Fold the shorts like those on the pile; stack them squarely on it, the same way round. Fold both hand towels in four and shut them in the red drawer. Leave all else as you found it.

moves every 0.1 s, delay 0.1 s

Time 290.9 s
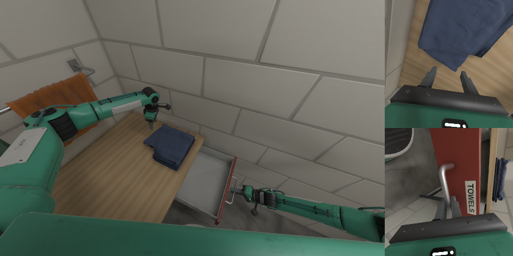C547 R560712317423553537452415522012e644610255 L439644394486599501491500400060e387574322

R507498492e503497498
R508498492e503496498
R508498492e503496498
R508498492e503497498
R508498492e503497498
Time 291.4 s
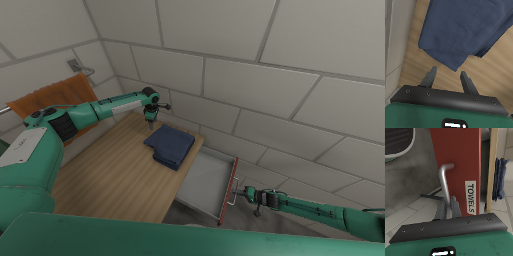C547 R562712316423553537452415522012e645609254 L439644394486599501491500400060e387574322

R507498492e503496498
R507498492e503496498
R507498492e503497498
R508498492e503496498
R508498492e503496498
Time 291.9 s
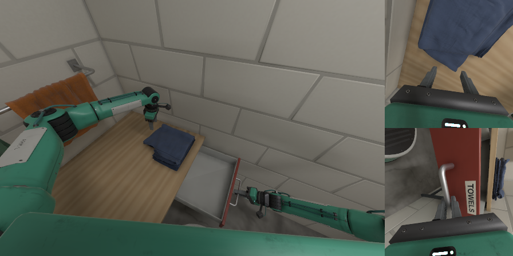C547 R565711315423553537452415522012e646608253 L439644394486599501491500400060e387574322

R508498492e503496498
R507498492e503496498
R507498492e502497499
R508498492e503496498
R508498492e503496498
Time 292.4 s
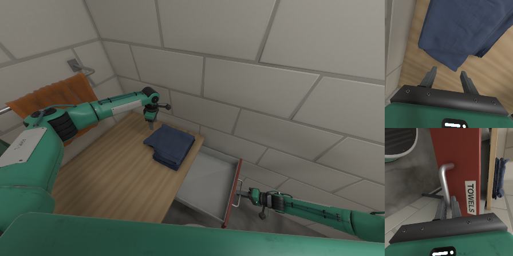C547 R568711313423553537452415522012e647607252 L439644394486599501491500400060e387574322

R508498492e502497498
R508498492e502497498
R508498492e503496498
R507498492e503497498
R507498492e503496497
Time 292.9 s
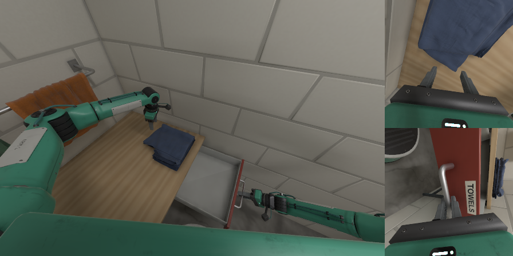C547 R571711312423553537452415522012e647606251 L439644394486599501491500400060e387574322

R508498492e502497499
R508498492e502496498
R508498492e502498498
R507498492e503497498
R507498492e503496498
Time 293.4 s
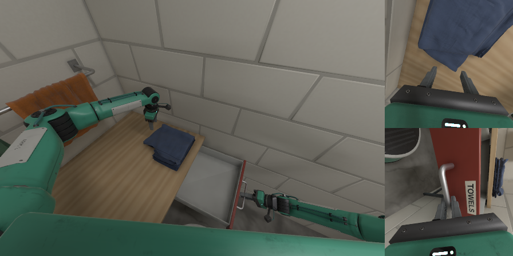C547 R574711311423553537452415522012e649605250 L439644394486599501491500400060e387574322

R507498492499499500500e502496498
R507498492e502496498
R508498492e503496499
R508498492
R508498492
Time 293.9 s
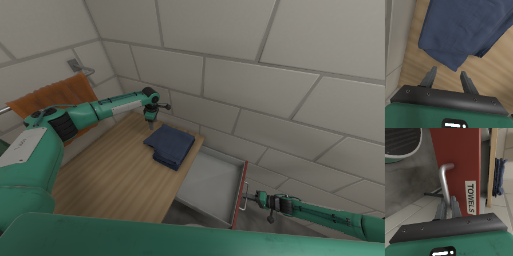C547 R576711310423553536452415522012e649604249 L439644394486599501491500400060e387574322

R507498492
R508498492
R507498492
R506498493
hold
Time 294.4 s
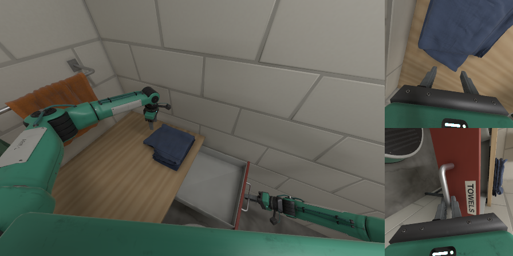C547 R579711308423553536452415522012e650603248 L439644394486599501491500400060e387574322

hold
R502498494
R500499499500500500500
hold
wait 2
R500499499500500500528
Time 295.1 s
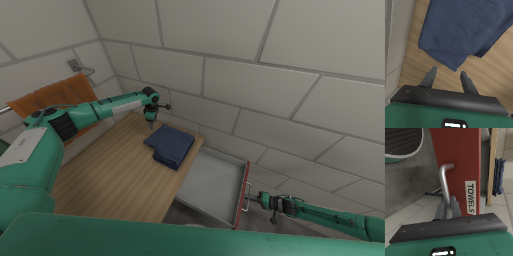C547 R579711309423553536452415522012e650603248 L439644394486599502491500400060e387574323

hold
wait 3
R499499499
hold
hold
R507496493500500500510 L500498499501500499500
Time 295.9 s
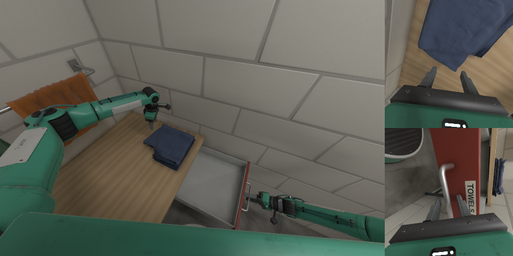C547 R579711309423553536452415522040e650603248 L439644394486599501491500400060e387574323

R516492488 L500496498502500499500
R521487486500501499500 L500494497503500500500
R521482488 L502492496504500499500
R514475495500502500500 L504492496506501499500
R505468502500504501500 L504491496507501499500
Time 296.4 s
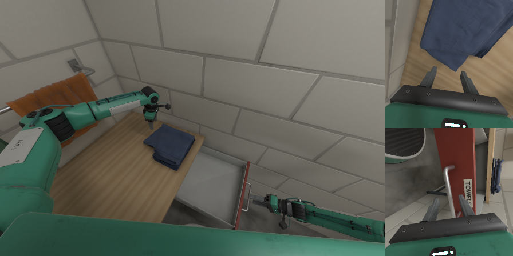C547 R587706304424553537452415523050e654596243 L440642394487599506491505401060e385573322

R499462508500506500500 L506490494508500498500
R496458512501507500500 L507490493508500498500
R495456514501506501500 L508490492508501498500
R495455516501506501500 L509490492508501498500
R494458517501507501500 L509489492508500498500
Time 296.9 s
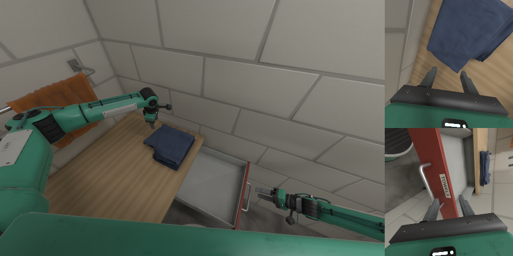C547 R588685309428553545455415528050e660582237 L444637391490597521490520403060e380572318

R493463517501508501500 L509489492508500498500
R490467520501509501500 L510488492508500498500
R487470522501510500500 L510488492508501498500
R486475520501509500500 L508489494508501498500
R485479519502508501500 L507490494507500499500
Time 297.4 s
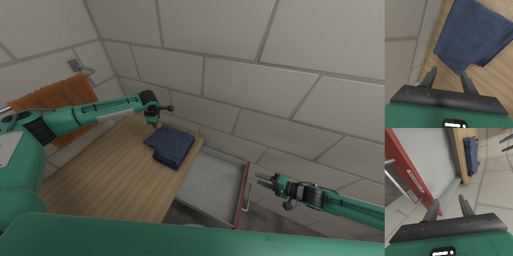C547 R583666320436552557461414533050e661575234 L450631387493593536490535407060e376572315

R484482519502508501500 L507491494506500499500
R483482521501508500500 L508490494506501499500
R481479523501509500500e488539491 L508489493507501498500
R479477525501510501500e483547492 L509488492508500498500
R477476526502511501500e477554497 L510487491509500498500
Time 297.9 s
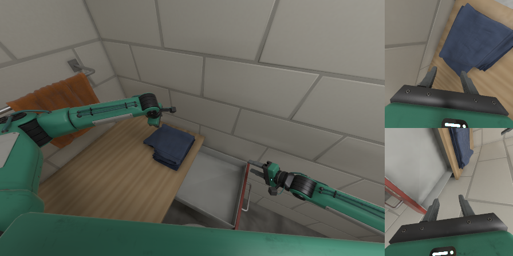C547 R573654333446550568468413538050e656594228 L455625384496587549491549413060e374571314

R475474527502511500500e472556503 L512486491509501498500e500497501
R475473524502511500500 L511485491509501498500
R476472520502511501500 L511485492509500498500
R476470517501512501500 L511486491509500498500
R477468516501512501500 L512485491510501498500
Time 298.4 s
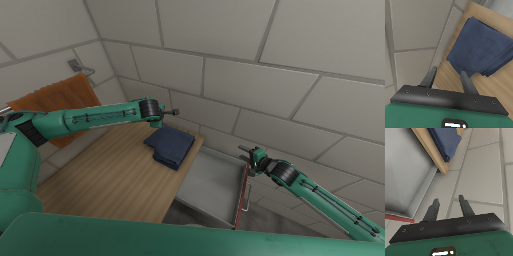C547 R561642346459548578476412541050e643617231 L461618380499578562492562422060e374571314

R478468514502512501500 L512484491510501498500
R479468513502513500500 L511484491510500498500
R479468513501513500500 L511484491510500498500
R479467512501512501500 L511484491510501498500
R480466512501512501500 L512484491510501498500
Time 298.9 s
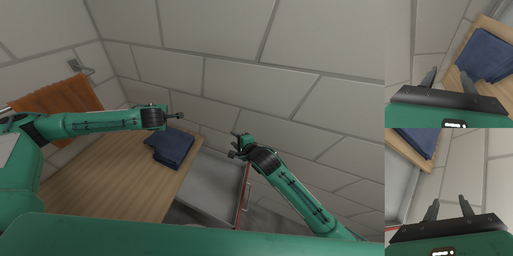C547 R549624354479546586488411544050e620637247 L468610375503565576494576435060e375572314

R480466511501512501500 L512484491510501498500
R481464511502512501500 L512483490510501498500
R482467510502511500500e454503541 L512484491509500498500e508499506
R484471508501510500500 L510486492508500499500
R488476506501508501500 L508488493507500499500
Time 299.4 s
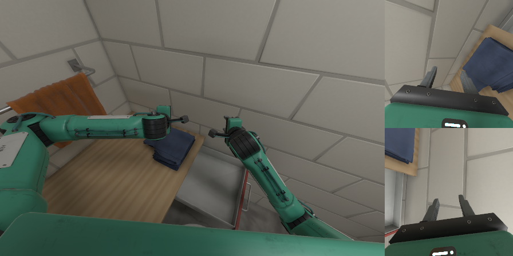C547 R538605361498543590499410543050e595643270 L474601371506549587496587451060e379573317

R492481503501506501500 L507491494505500499500
R496489501 L505494496
R499495500500501500500 L502497498501500500500
hold
hold
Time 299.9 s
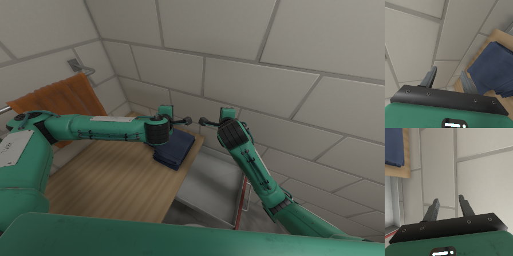C547 R534597363506543590504410543050e584641280 L477597369506542590497591458060e381573318

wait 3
R501500498
hold
L501499499
R501499499
hold
hold
B500500505
